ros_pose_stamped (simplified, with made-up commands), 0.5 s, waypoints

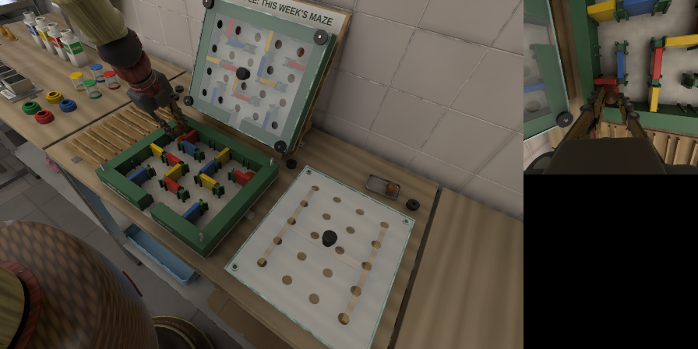R 527 292 931, 30 3 -95, -94 -13 -30, 27. Base. Camera 220 -294 1453, 51 41 -76, 67 -74 5
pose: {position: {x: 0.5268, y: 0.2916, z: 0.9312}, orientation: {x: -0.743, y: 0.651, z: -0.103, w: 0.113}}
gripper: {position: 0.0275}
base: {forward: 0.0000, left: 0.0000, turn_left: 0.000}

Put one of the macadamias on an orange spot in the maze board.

pose: {position: {x: 0.5276, y: 0.2900, z: 0.9304}, orientation: {x: -0.743, y: 0.651, z: -0.103, w: 0.113}}
gripper: {position: 0.0235}
base: {forward: 0.0000, left: -0.0001, turn_left: 0.000}
